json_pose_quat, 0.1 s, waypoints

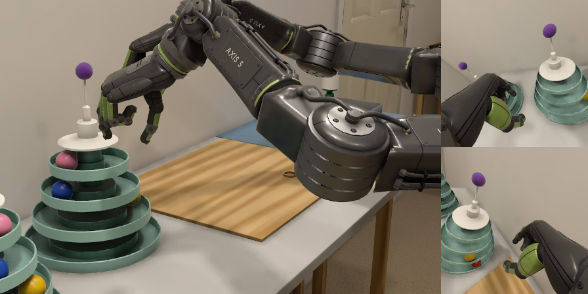R 647 -252 256, 13 18 -97, 99 1 13, 25, tips 15 19 124, 15 74 125, 6 43 74, -10 40 66, -21 40 59. L 634 42 253, 13 -18 -98, -99 -6 -12, 27, tips 15 -18 124, 15 -75 126, 6 -44 74, -10 -40 66, -22 -39 60. Base. Camera 462 1010 543, 3 -95 -30, -100 -3 1
{"right": {"position": [0.647, -0.252, 0.256], "rotation": [0.019, -0.696, -0.709, -0.111], "gripper": 0.025, "thumb": [0.015, 0.019, 0.124], "index": [0.015, 0.074, 0.125], "middle": [0.006, 0.043, 0.074], "ring": [-0.010, 0.040, 0.066], "little": [-0.021, 0.040, 0.059]}, "left": {"position": [0.634, 0.042, 0.253], "rotation": [0.020, 0.718, -0.687, 0.109], "gripper": 0.027, "thumb": [0.015, -0.018, 0.124], "index": [0.015, -0.075, 0.126], "middle": [0.006, -0.044, 0.074], "ring": [-0.010, -0.040, 0.066], "little": [-0.022, -0.039, 0.060]}, "base": [0.000, 0.000, 0.000]}

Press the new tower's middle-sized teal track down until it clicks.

{"right": {"position": [0.640, -0.253, 0.259], "rotation": [0.022, -0.695, -0.710, -0.110], "gripper": 0.024, "index": [0.015, 0.074, 0.126], "middle": [0.006, 0.044, 0.074]}, "left": {"position": [0.626, 0.043, 0.256], "rotation": [0.022, 0.718, -0.688, 0.103], "gripper": 0.025}}
